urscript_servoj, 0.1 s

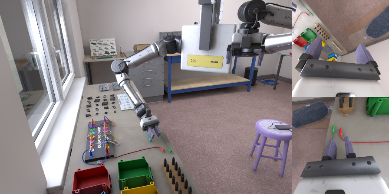R joints 62 50 -117 103 107 18 136, 455 -152 61, 50 74 -45, 82 -57 0, 26. L joints 107 51 -83 117 109 -103 69, 429 221 482, 0 0 -100, 0 100 0, 94. Torso joints 355. Base. Camera 1225 250 634, -80 -47 -37, -49 87 -4
servoj([1.0879, 0.8656, -2.0395, 1.8061, 1.8708, 0.3091, 2.3677]) # right
rq_move(185) # right
servoj([1.8641, 0.8840, -1.4427, 2.0379, 1.9041, -1.7970, 1.2046]) # left
rq_move(0) # left
set_torso([0.355])
set_base([0.000, 0.000, 0.0000])

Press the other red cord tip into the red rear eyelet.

servoj([1.0934, 0.7398, -2.0480, 1.7117, 1.9539, 0.3293, 2.3400]) # right
servoj([1.8638, 0.8849, -1.4429, 2.0389, 1.9039, -1.7969, 1.2046]) # left
set_base([0.000, 0.000, 0.0002])
